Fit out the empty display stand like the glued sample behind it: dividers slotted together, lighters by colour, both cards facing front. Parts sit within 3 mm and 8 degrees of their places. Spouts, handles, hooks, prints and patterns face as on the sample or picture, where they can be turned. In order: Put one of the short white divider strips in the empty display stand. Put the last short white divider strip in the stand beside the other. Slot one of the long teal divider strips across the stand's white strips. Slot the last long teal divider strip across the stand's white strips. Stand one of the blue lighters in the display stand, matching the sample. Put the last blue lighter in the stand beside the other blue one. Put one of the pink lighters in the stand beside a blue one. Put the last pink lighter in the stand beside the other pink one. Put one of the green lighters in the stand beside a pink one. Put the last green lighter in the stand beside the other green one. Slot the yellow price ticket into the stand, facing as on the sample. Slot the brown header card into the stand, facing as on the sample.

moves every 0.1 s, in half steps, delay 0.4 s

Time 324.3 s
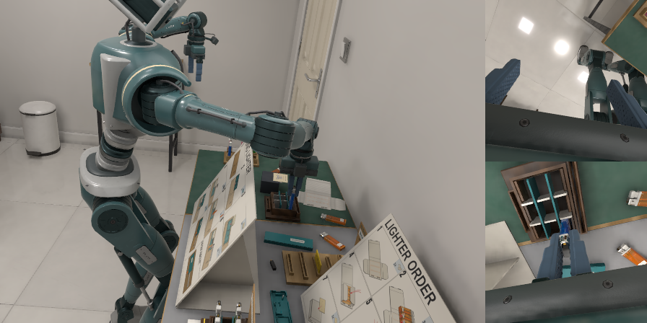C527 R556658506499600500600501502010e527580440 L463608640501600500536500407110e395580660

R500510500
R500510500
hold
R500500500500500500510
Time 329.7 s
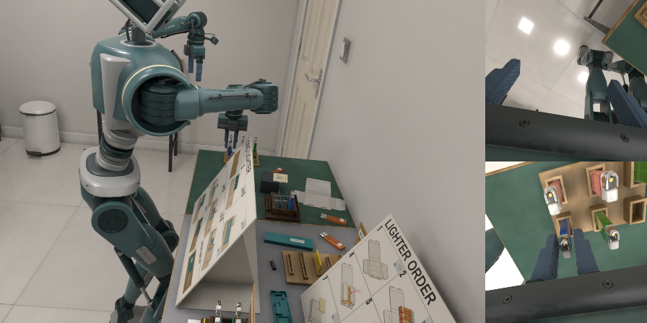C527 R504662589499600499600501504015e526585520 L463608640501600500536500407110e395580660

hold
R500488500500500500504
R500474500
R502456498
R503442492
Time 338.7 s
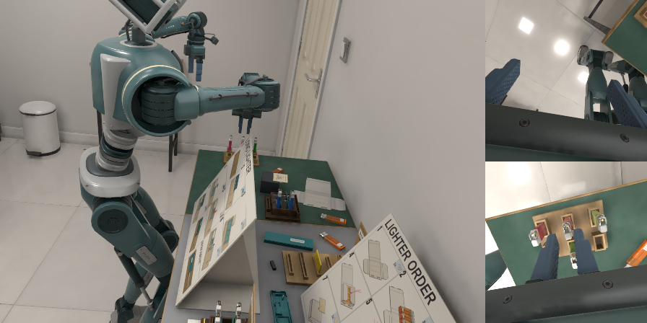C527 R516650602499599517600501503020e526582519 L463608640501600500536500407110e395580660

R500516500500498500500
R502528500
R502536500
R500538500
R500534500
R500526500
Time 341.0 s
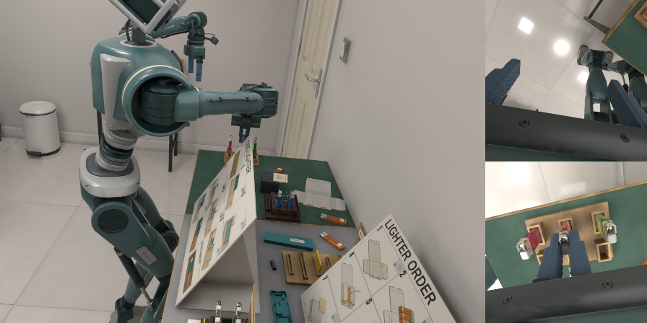C527 R516656602499599517600501504010e526586519 L463608640501600500536500407110e395580660

R531454433e530466429
R537476415e533482413
R541494406500502500500e529490409
R542504404
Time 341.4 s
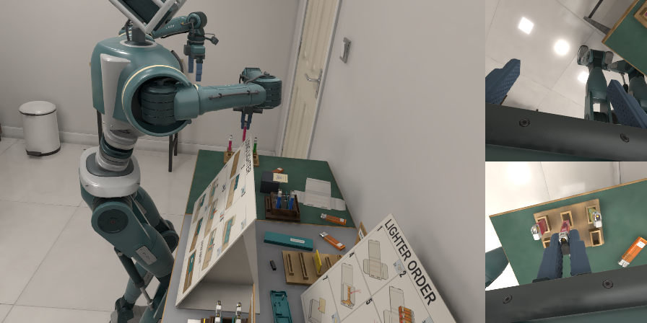C527 R517641599499599517600500504010e529576514 L463608640501600500536500407110e395580660

R541508406
R541510406
R542512404
R542512404
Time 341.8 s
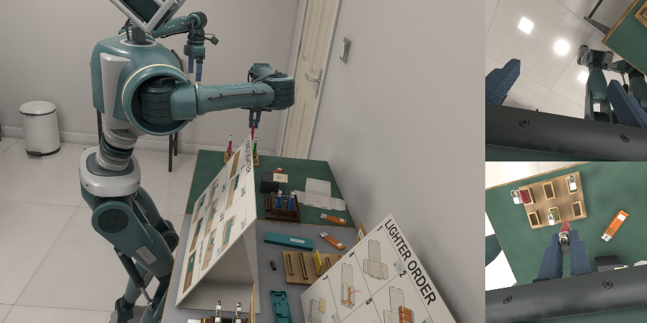C527 R526637580499598518600500503010e536573493 L463609640501600500536500407110e395580660

R542512404
R542510404
R541510404498502500500e479500411
R541512404
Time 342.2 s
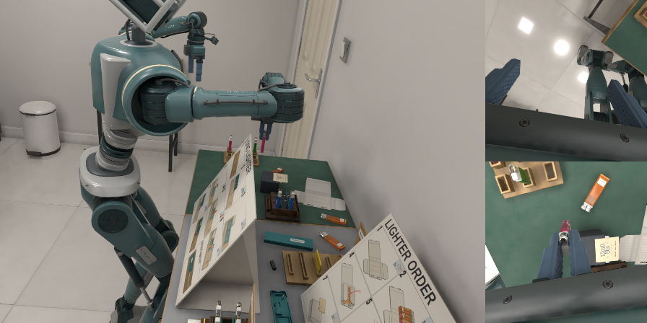C527 R535639559499598518600501503010e537575472 L464608640501600500536500407110e395580660

R542510404
R541514404
R537516411
R530524429
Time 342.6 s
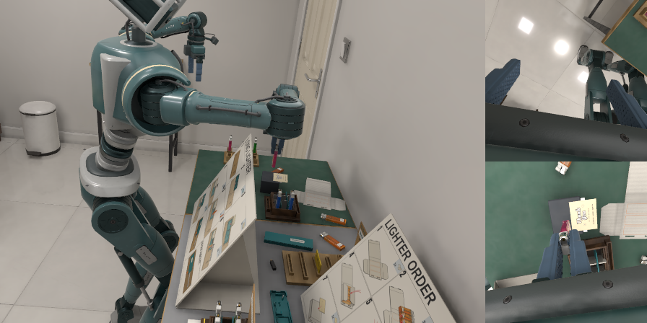C527 R546641536499598518600501502010e532577452 L463608640501600500536500407110e395580660

R524532450
R514530475
R505524492e498498496
Re500494500
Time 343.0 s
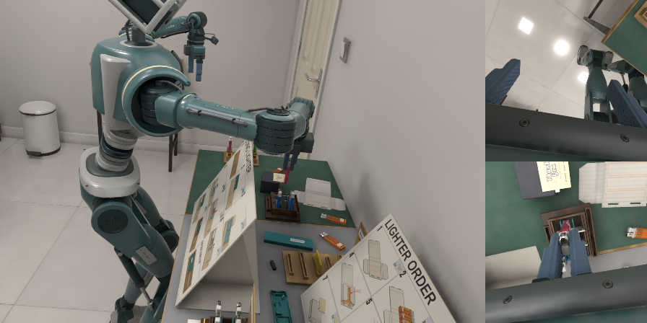C527 R553644518499598518600501502010e526580438 L464608640501600500536500407110e395580660

R498502502
hold
R500500500
hold
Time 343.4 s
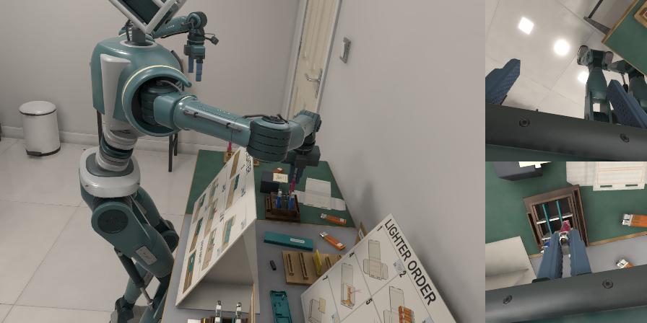C527 R556650513499598517600501502010e525580437 L464608640501600500536500407110e395580660

R500504500500502500500
R500508500
R500510500
R500512500
R500512500
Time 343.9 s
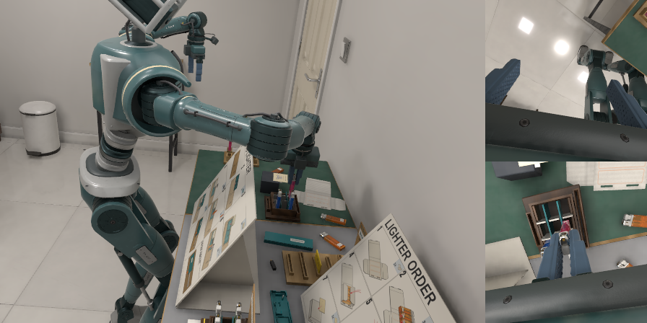C527 R555651513499599517600501502010e525581437 L463608640501600500536500407110e395580660

R500512500
R500510500
R500510500
R500510500
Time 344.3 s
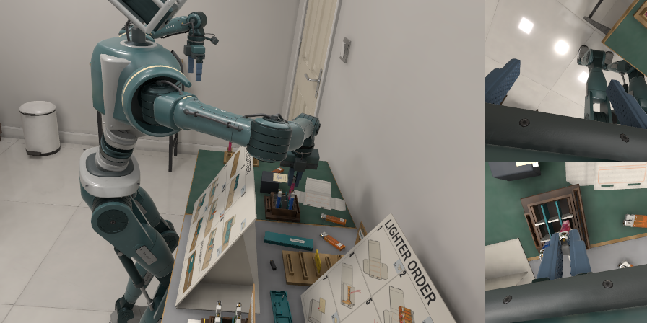C527 R555653513499598517600501501010e525582437 L463608640501600500536500407110e395580660

R500512500
R500512500
R500512500
R502510500
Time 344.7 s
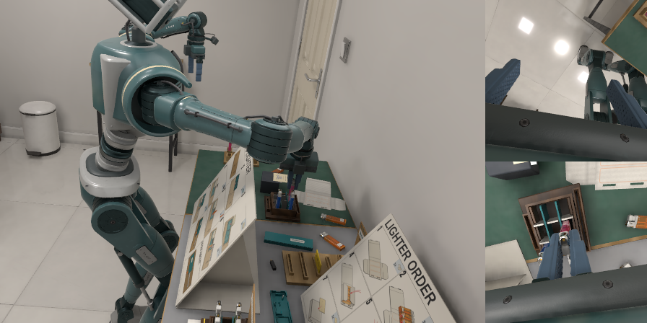C527 R555656513499598517600501502010e525582438 L463608640501600500536500407110e395580660

R502510500
R500510500
R500512500
R500512500
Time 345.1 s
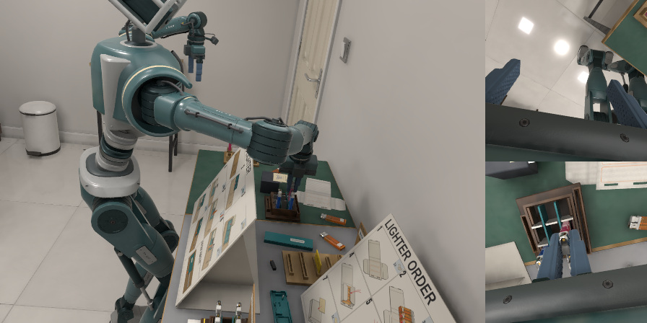C527 R555658513499598517600501501010e525583438 L463608640501600500536500407110e395580660

R500510500
hold
R500500500500500500510
hold
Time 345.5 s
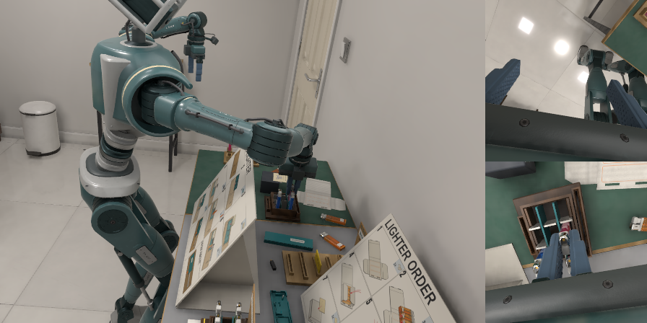C527 R556661514499598517600501502010e526584438 L463608640501600500536500407110e395580660

hold
hold
hold
hold
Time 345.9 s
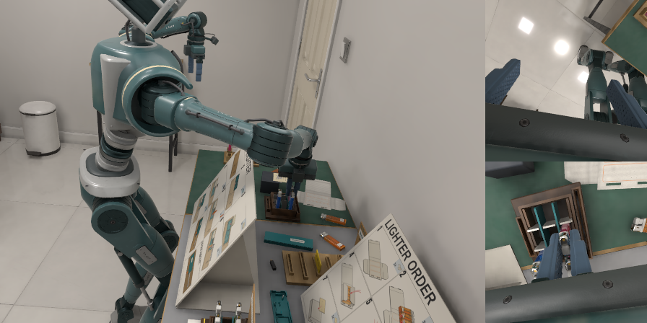C527 R556661514499598517600501502020e526585439 L463608640501600500536500407110e395580660

R500488500
R500474500
R498458500
R496448504
R490450521
R477460540
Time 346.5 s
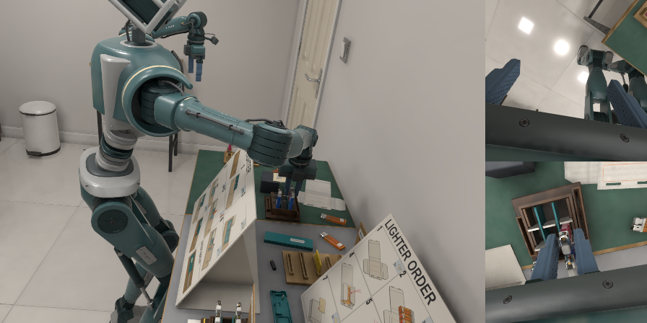C527 R556658513499598517600501501020e525584438 L464608640501600500536500407110e395580660

R463476563
R454488580
R451494588e531490566
R449498590e530490572
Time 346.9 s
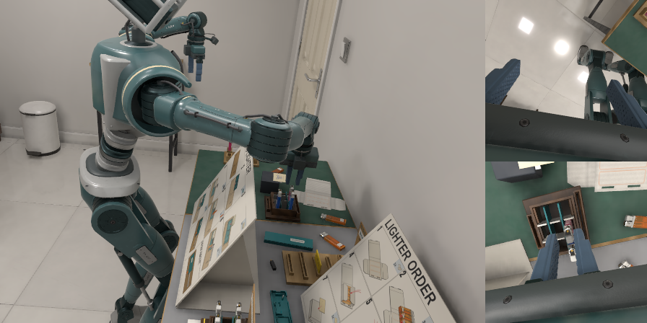C527 R553648518499598517600501502020e526580439 L463608640501600500536500407110e395580660

R449498590502498500500e526492574
R449498588
R449496588
R449498588
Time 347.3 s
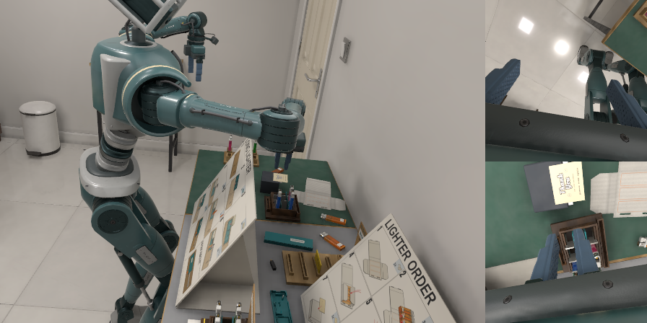C527 R544646534499599517600501501020e533578453 L464608640501600500536500407110e395580660

R449498588
R449498588
R449498586500498500500
R451498586
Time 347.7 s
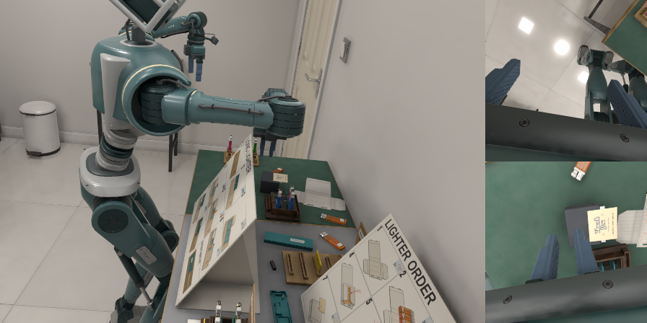C527 R532646553499598517600500502020e537578472 L463608640501600500536500407110e395580660

R449496588e483496590
R449496586e477496588
R451498584e471500587
R452502580
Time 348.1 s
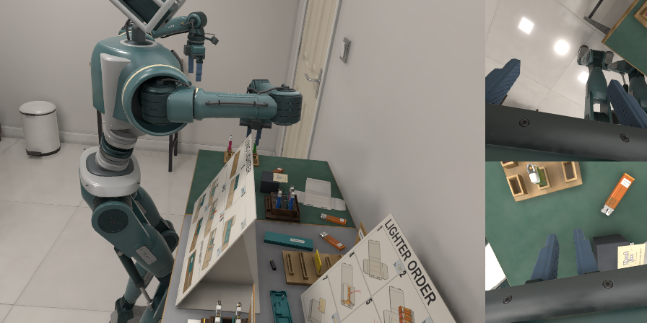C527 R519645575499599517600500503020e536579493 L463608640501600500536500407110e395580660

R459510567
R472518550
R484520529
R493518513
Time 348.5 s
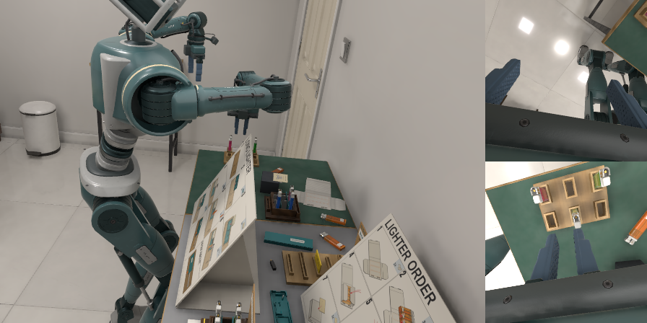C527 R508645594499599517600500503020e529579513 L463608640501600500536500407110e395580660

R498512504
R500504500500498500500
hold
hold
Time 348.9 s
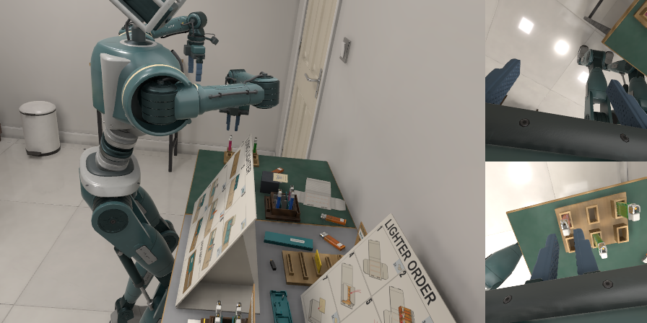C527 R504649601499599517600500503020e525582521 L463608640501600500536500407110e395580660

hold
hold
R500508502
R500518502
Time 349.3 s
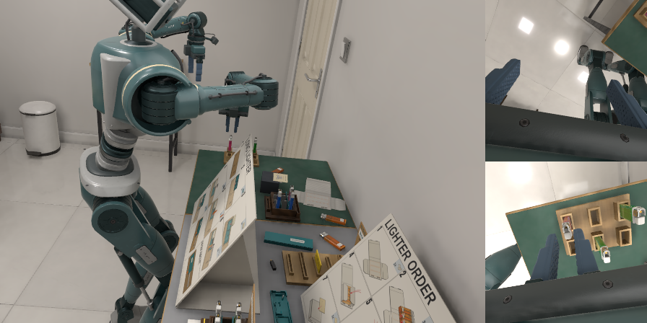C527 R504650601499599517600500504020e525582521 L463608640501600500536500407110e395580660

R500528502500500502500
R500534500
R500538498
R500536500
R500526500
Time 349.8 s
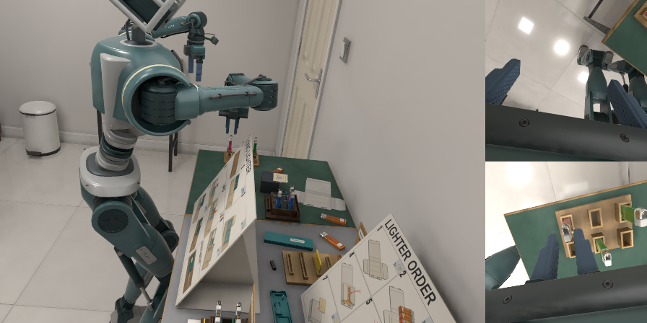C527 R504653602498599517600501504020e525584521 L463608640501600500536500407110e395580660

R502516500
R502510500
hold
hold
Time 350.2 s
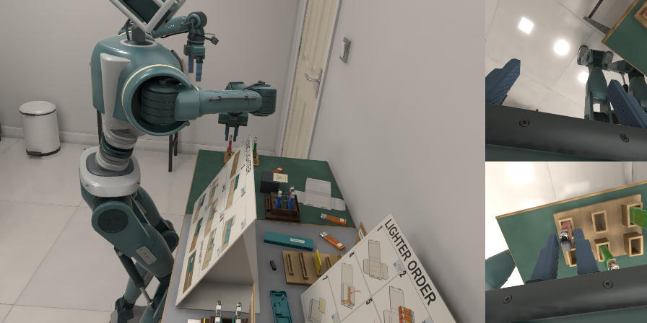C527 R504661602498599517600501504020e525588522 L463608640501600500536500407110e395580660

R500498500500500500487
hold
hold
hold
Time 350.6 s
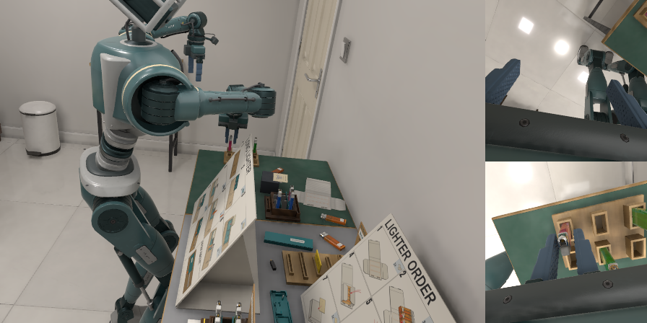C527 R504662602498599517600501504020e524589522 L463608640501600500536500407110e395580660

hold
R500500500500500500496
R500500500500500500504
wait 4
R500488500
R498470500
R498446500
R500428500
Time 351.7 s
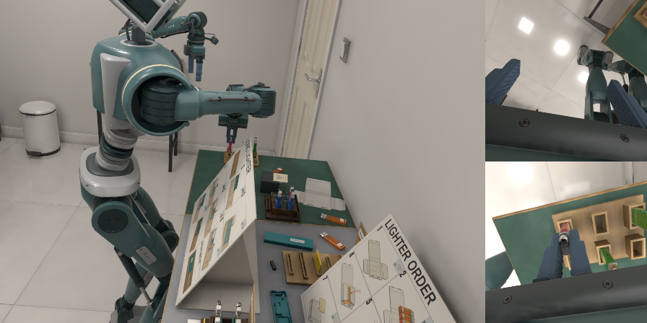C527 R504661602498599517600501504010e524589522 L463608640501600500536500407110e395580660

R502412498
R503410492
R514422469500502500500
R525444442
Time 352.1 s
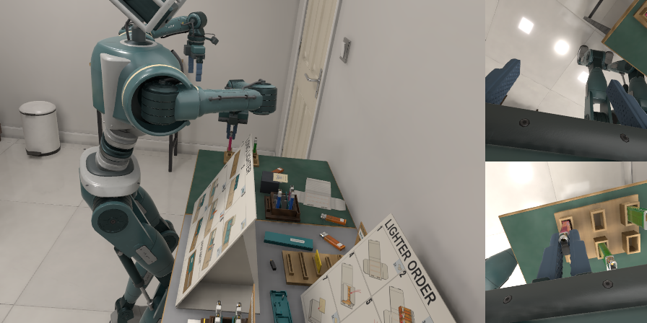C527 R504650602498599517600501504010e525583521 L464608640501600500536500407110e395580660

R538470421
R543490408
R544504404
R544512402
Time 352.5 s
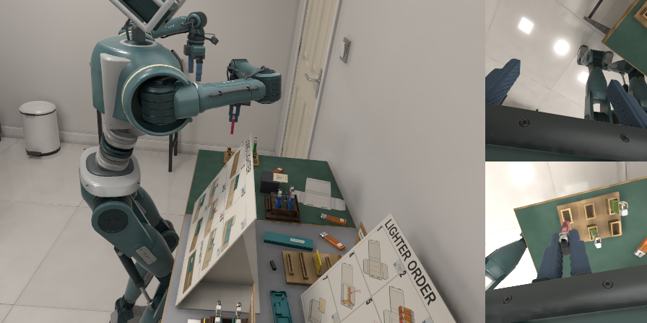C527 R506635597499598517600501503010e529574513 L463608641501600500536500407110e395580660

R544516402
R544518404e508506399
R546518402500502500500e500504396
R544516404
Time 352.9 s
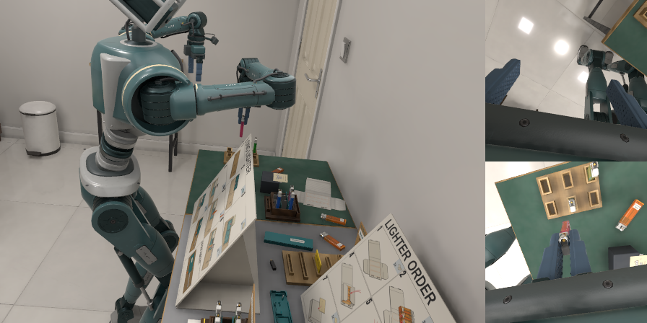C527 R516633577499598518600501503010e536573491 L463608640501600500536500407110e395580660

R544516402
R544518402
R546518402
R544518402
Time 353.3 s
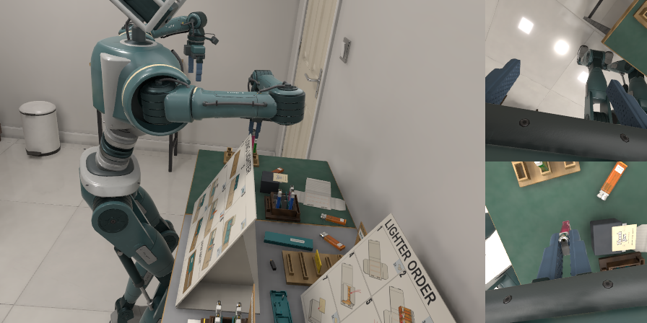C527 R527637552498598518600501502010e536575468 L463608640501600500536500407110e395580660

R542518404498502498500e461504417
R543520408
R534528427
R526536446
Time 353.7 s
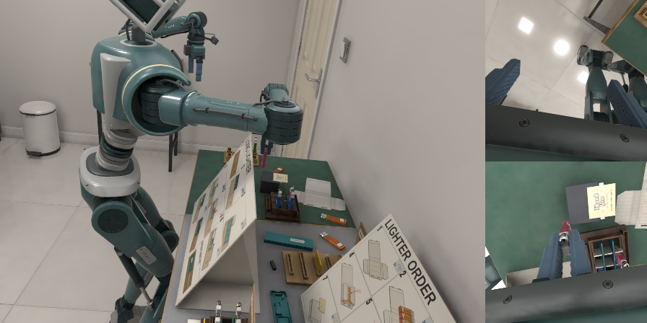C527 R536640534498598518600501502010e530579446 L463608640501600500536500407110e395580660

R514532471
R505524490
R500514500
hold
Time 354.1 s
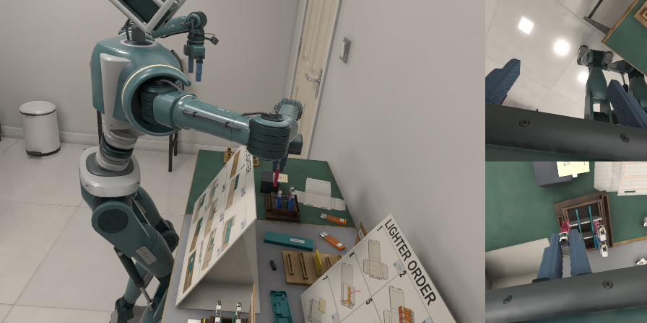C527 R544646516499598518600501501010e522581434 L463608640501600500536500407110e395580660

hold
hold
R502502500
R502504502
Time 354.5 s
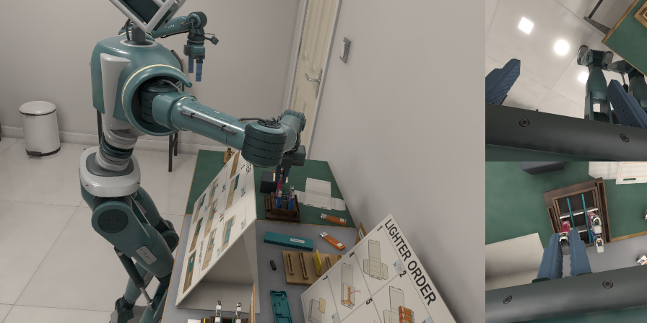C527 R545650513499598517600501501010e522582433 L463608640501600500536500407110e395580660

R502508502
R502510502
R500510500
R500510500
R500510500
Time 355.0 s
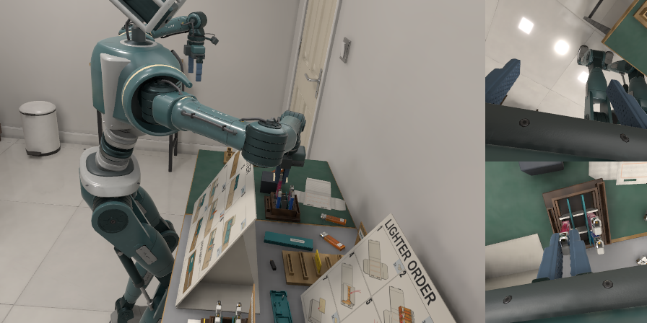C527 R545652514499598517600501501010e522583434 L463608640501600500536500407110e395580660

R500510500
R500510500
R500510500
R500510500
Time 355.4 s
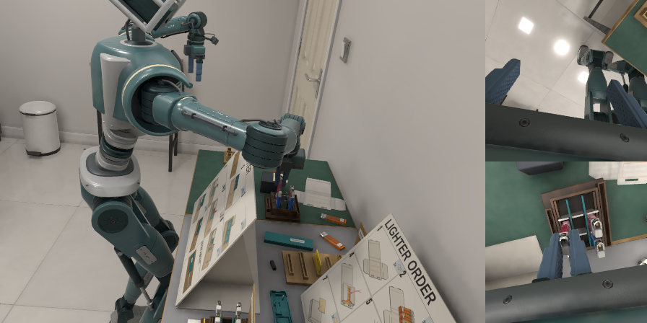C527 R545654514499598517600501501010e523583434 L463608640501600500536500407110e395580660

R500510500
R500510500
R500510500
R500510498
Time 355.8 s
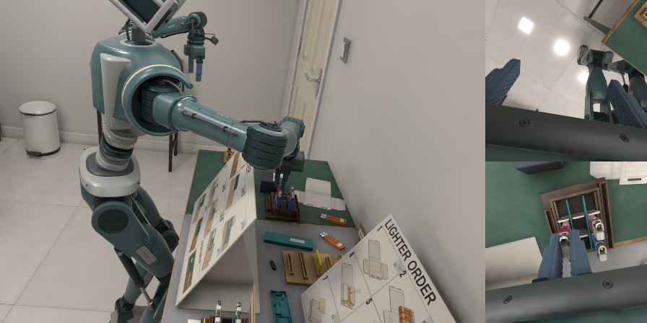C527 R545656514499598518600501501010e523584434 L463608640501600500536500407110e395580660

R500510498
R500510500
R500510500
R500510500
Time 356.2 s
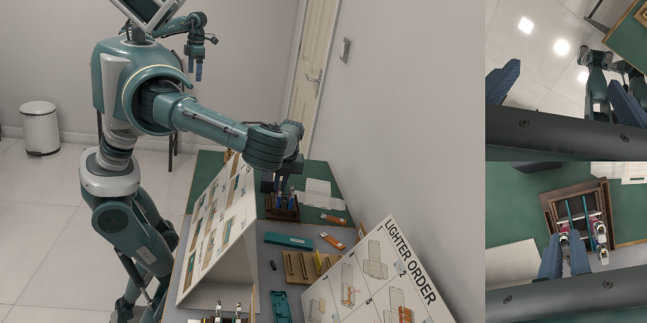C527 R545658514499598518600501501010e523585434 L463608640501600500536500407110e395580660

R500508500
R500506500
hold
R500502500500498500510
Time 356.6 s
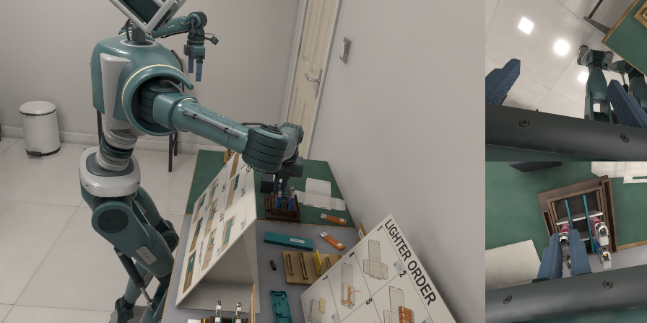C527 R545660514499598518600501501010e523586435 L463608640501600500536500407110e395580660

hold
hold
hold
hold
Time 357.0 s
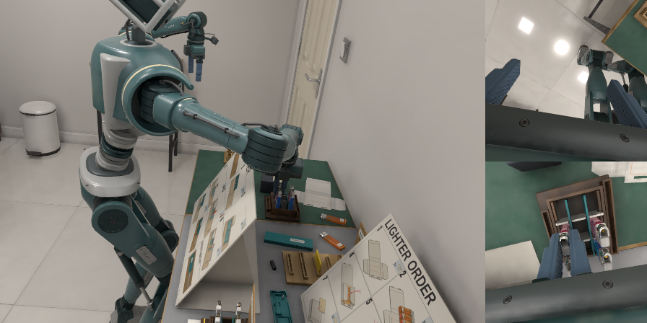C527 R545661514499598517600501502020e523586435 L463608640501600500536500407110e395580660

R500498500
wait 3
R500488500
R500474500
R500458502
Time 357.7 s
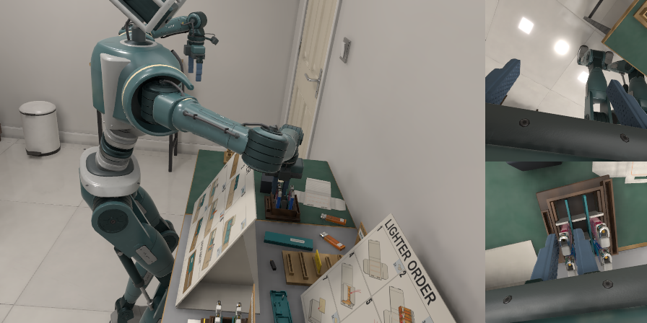C527 R545661514499598518600501502020e523586435 L463608640501600500536500407110e395580660

R498448504e500478498
R496450522e509478513
R492460547e520482530
R488476571e535486557
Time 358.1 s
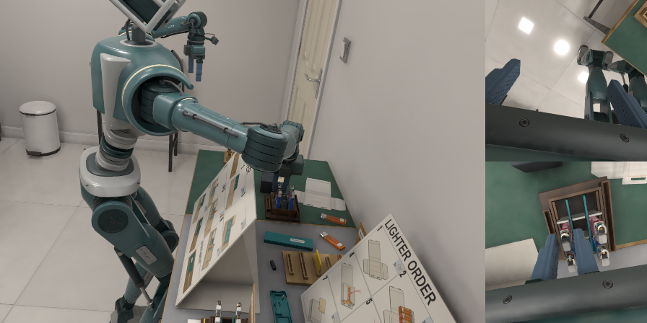C527 R545656514499598518600501502020e523585434 L463608640501600500536500407110e395580660

R485488589500500502500
R482494600
R480498602
R482498600
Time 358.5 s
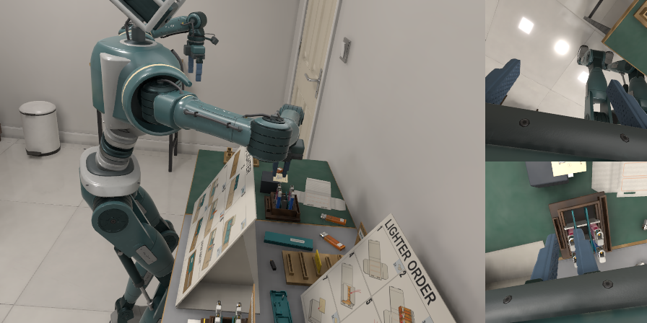C527 R543647526499599517600501502020e527580441 L463608640501600500536500407110e395580660

R482496600
R482498600
R482498600
R482496598
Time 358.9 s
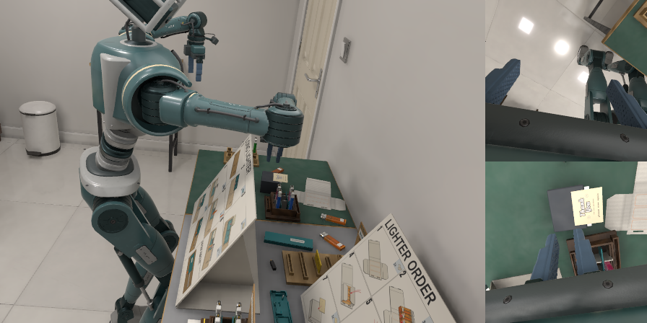C527 R540646545498599517600501502020e535580461 L464608640501600500536500407110e395580660

R482496598500498500500e494494599
R482498598
R482498598
R484498598
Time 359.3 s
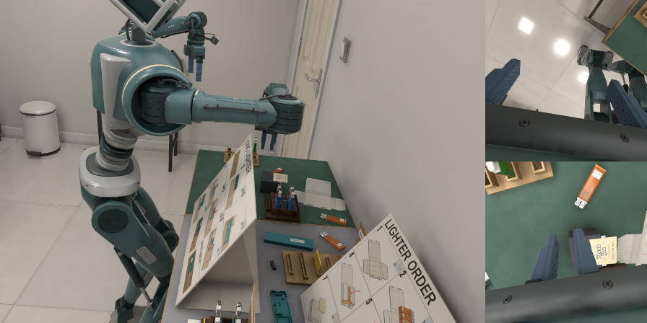C527 R535645567498599517600501502020e537581483 L464608640501600500536500407110e395580660

R483502592
R486510573
R490518555
R497520532
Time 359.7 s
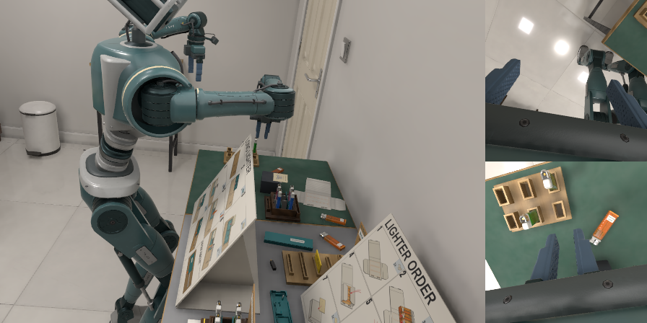C527 R531645592498599516600501503020e533581505 L464608640501600500536500407110e395580660

R499518514
R500512504
hold
hold
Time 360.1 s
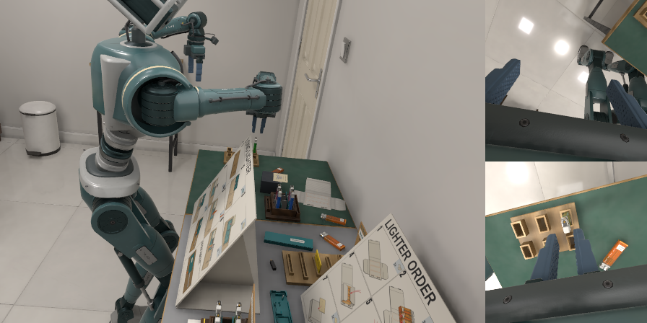C527 R529648602498599517600501503020e527584518 L463608640501600500536500407110e395580660

hold
R500508498
R500516498500498500500
R500528500
R500536500
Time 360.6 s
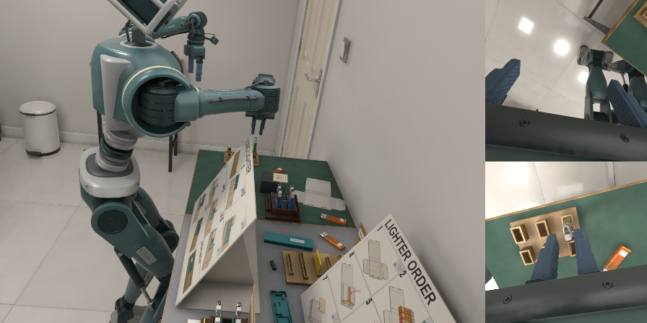C527 R529650603498599517600501503020e527585518 L463608640501600500536500407110e395580660

R500538500
R500536500
R500528500500500498500
R502516500
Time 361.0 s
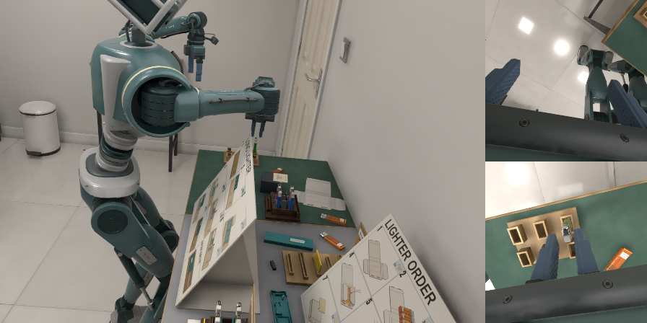C527 R529655602498599517600501504020e526588519 L463608640501600500536500407110e395580660

R500508500
hold
hold
R500498500500500500486
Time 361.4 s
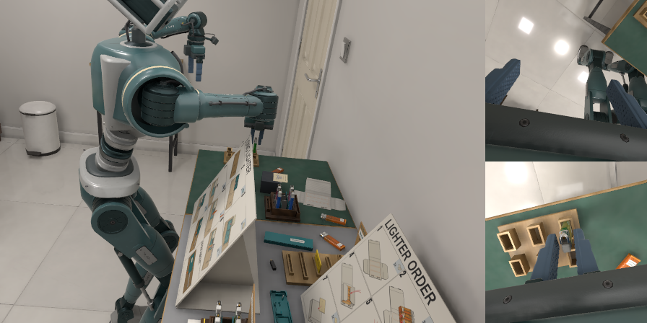C527 R529661602499599517600500504020e526591519 L464608640501600500536500407110e395580660

hold
hold
hold
hold
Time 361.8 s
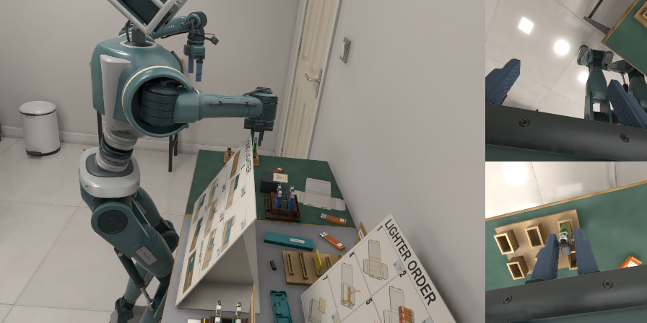C527 R529662602499599517600500504020e526592519 L463608640501600500536500407110e395580660

hold
R500488500500500500504
R500472500
R500454498
R503440490
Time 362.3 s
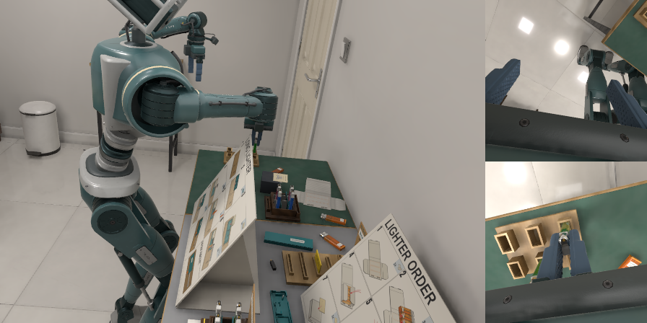C527 R529661602499599517600500504010e526591519 L463608640501600500536500407110e395580660

R511442463
R521454436
R529470415500500502500
R531484405
